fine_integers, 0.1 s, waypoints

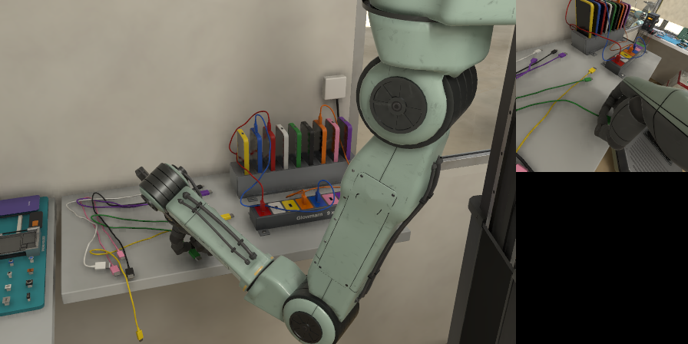R 412 -374 867, 31 -19 -93, -82 -55 -16, 0, tips 23 48 129, 25 62 131, 8 54 76, -14 51 68. Camera 285 672 1612, -2 -88 -47, -100 2 -1
41182,-37357,86690,26893,-14826,5803,0,2265,4829,12873,2515,6225,13083,834,5390,7576,-1370,5144,6759

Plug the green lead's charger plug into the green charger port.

41692,-37325,85564,25974,-16687,6618,49,2771,7656,10719,3219,3589,10794,833,5415,7586,-1366,5071,6798
